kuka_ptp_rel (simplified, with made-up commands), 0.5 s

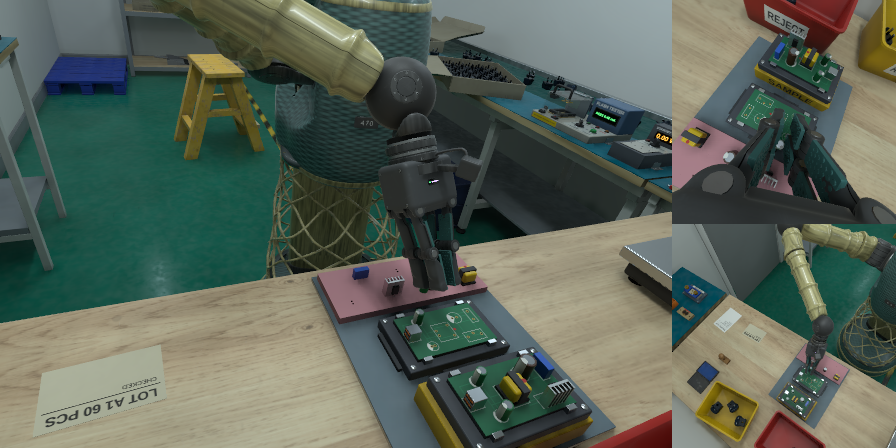R joints 124 35 58 115 82 49 59, 763 -27 107, 50 23 -83, 43 -90 0, 11. Torso joints 516. Camera 1141 -247 441, -81 18 -56, 14 98 11

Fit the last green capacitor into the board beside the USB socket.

PTP_REL {A1 -7.75, A2 1.94, A3 5.00, A4 -11.23, A5 21.74, A6 -4.74, A7 -48.71}
GRIP(0.0)
SET_torso({t1 1.0})
